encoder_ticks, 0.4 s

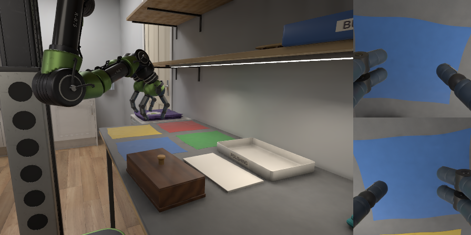R joints -36 -22 132 -23 -79 -144, 336 -90 968, -1 0 -100, -100 4 1, 54, tips 0 -36 145, 12 35 146, -12 35 146. L joints -34 -22 133 -21 -77 -149, 342 89 970, 0 0 -100, 100 -3 0, 54, tips 0 36 145, 12 -35 146, -12 -35 146. Torso joints 727. Base. Camera 24 -955 1147, 43 88 -20, 90 -43 1
1642,1802,3554,1781,1150,404,54,0,-36,145,12,35,146,-12,35,146,1661,1803,3557,1815,1177,351,54,0,36,145,12,-35,146,-12,-35,146,727,0,0,2048

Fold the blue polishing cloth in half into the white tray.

1641,1801,3553,1781,1153,406,55,0,-36,146,12,36,146,-12,36,146,1660,1801,3555,1814,1180,352,55,0,36,145,12,-36,147,-12,-36,146,685,0,0,2048
